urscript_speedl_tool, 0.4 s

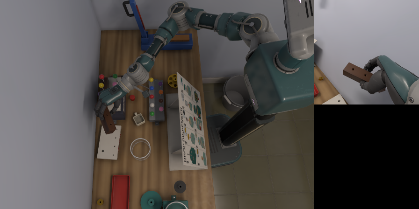R -209 968 298, -36 76 -55, -73 -59 -34, 27, tips 16 23 124, 24 65 125, 6 65 125, -10 43 56, -22 42 51. Camera 1268, 1 94 34, 100 -1 0

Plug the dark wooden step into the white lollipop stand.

speedl(in_tool([-0.028, -0.035, 0.207, 0.40, -0.05, 0.56]), a=5)
rq_move(223)
set_thumb([0.000, 0.000, 0.000])
set_index([0.000, 0.000, 0.000])
set_middle([0.000, 0.000, 0.000])
set_ring([0.000, 0.000, 0.000])
set_little([0.000, 0.000, 0.000])
